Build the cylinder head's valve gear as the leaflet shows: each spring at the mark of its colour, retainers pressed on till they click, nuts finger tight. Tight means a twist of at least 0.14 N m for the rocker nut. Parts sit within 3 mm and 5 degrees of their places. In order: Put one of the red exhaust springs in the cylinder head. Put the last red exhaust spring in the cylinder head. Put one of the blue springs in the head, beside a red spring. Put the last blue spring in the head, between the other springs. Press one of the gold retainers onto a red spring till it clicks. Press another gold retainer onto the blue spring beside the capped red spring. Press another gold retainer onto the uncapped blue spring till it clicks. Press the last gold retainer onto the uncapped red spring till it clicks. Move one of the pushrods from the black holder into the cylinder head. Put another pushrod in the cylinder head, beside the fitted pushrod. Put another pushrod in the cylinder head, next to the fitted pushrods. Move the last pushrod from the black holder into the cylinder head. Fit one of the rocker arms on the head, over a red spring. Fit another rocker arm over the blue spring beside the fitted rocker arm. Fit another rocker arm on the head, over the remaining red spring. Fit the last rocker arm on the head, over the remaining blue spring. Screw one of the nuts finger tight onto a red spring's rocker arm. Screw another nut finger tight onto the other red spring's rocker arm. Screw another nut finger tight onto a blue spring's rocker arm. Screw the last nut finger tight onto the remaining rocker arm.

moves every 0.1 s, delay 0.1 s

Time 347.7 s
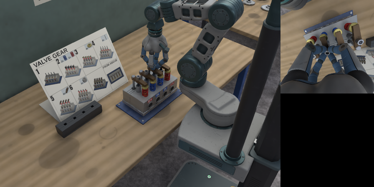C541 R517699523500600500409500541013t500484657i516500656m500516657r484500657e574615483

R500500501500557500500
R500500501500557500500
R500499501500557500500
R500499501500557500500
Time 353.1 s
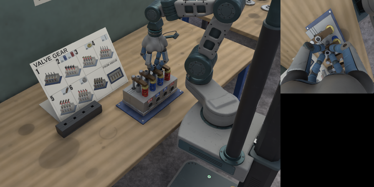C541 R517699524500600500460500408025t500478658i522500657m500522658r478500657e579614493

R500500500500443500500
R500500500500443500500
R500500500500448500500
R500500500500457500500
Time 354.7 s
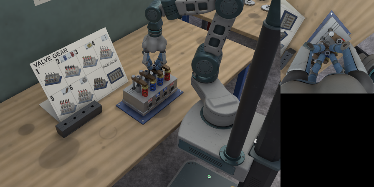C541 R517699524500600500570500428024t500479658i522500657m500521658r478500657e581613499

R500500500500528500500t500506500i494500500m500499500r506500500
R500500500500541500500t500501499i494500499r506500499
R500500500500551500500i495500500r501500499
R501500500500556500500t500505497i495500497m500493497r506500497
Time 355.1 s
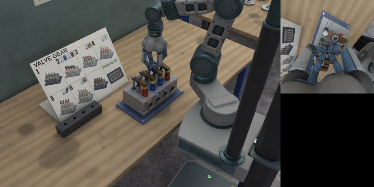C541 R517699524500600500535500406016t500484659i517500658m500519658r483500659e581613498

R500500499500557500500t500509496i490500494m500488494r511500494
R500500500500557500500t500512495i485500491m500483492r518500491
R500500500500557500500m500484492
R499500499500557500500i485500492m500484492r517500491
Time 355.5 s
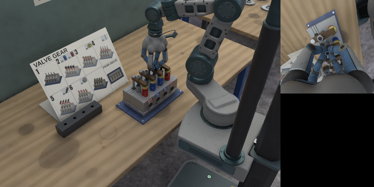C541 R517699524500600500444500417012t500486657i516500657m500517657r484500658e579614493

R499500500500557500500
R499500500500557500500
R499500500500557500500
R499500500500557500500
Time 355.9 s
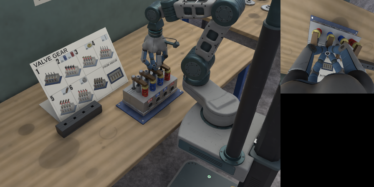C541 R517699524500600500401500489012t500486657i516500657m500517657r484500658e576615487

R499499501500557500500
R499500501500557500500
R499500501500557500500
R499500501500557500500
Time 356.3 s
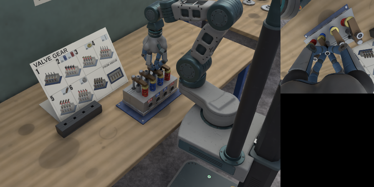C541 R517699523500600500420500560012t500486657i516500657m500517657r484500658e573615482

R499500501500557500500
R499500502501557500500
R499500502501557500500
R500499502501557500500
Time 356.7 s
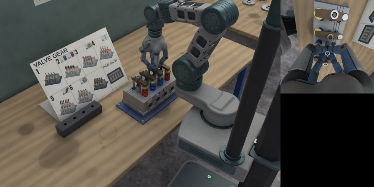C541 R517699523501600500492501600012t500486657i516500657m500517657r484500658e567615476

R500500502500557500500
R500500502500557500500
R500500502501557500500
R501500501501557500500
